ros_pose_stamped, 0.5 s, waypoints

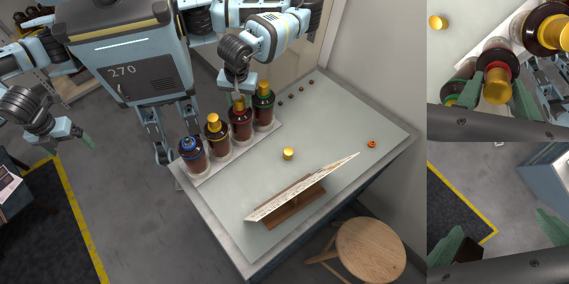R 379 -197 286, 0 0 -100, 0 100 0, 110. L 284 326 235, 0 0 -100, -41 -91 0, 45. Base. Camera 832 263 910, -53 -5 -85, 13 98 -14
right_pose: {position: {x: 0.3792, y: -0.1973, z: 0.2864}, orientation: {x: -0.001, y: -1.000, z: 0.000, w: 0.000}}
right_gripper: {position: 0.1100}
left_pose: {position: {x: 0.2844, y: 0.3259, z: 0.2354}, orientation: {x: 0.978, y: -0.210, z: -0.001, w: 0.000}}
left_gripper: {position: 0.0451}
base: {forward: 0.0000, left: 0.0000, turn_left: 0.000}

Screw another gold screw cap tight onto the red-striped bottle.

right_pose: {position: {x: 0.3793, y: -0.1972, z: 0.2859}, orientation: {x: -0.001, y: -1.000, z: 0.000, w: 0.001}}
left_pose: {position: {x: 0.2842, y: 0.3267, z: 0.2354}, orientation: {x: 0.942, y: 0.337, z: 0.000, w: 0.001}}
base: {forward: 0.0001, left: 0.0000, turn_left: 0.000}
